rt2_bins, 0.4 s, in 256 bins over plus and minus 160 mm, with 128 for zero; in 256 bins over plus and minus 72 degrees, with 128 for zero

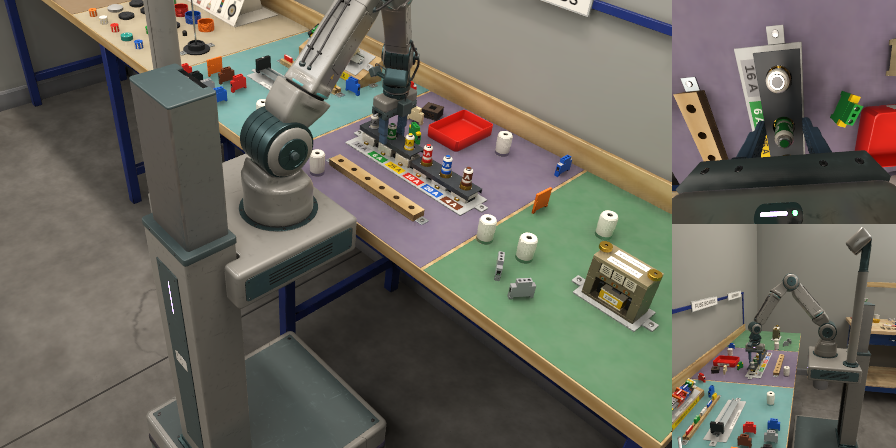R 507 120 55, 1 1 -100, 100 0 1, 51. Base. Camera -608 -948 968, 52 59 -62, 77 -64 3

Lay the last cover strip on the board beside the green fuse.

0 128 128 126 128 128 128 160 128 128 128
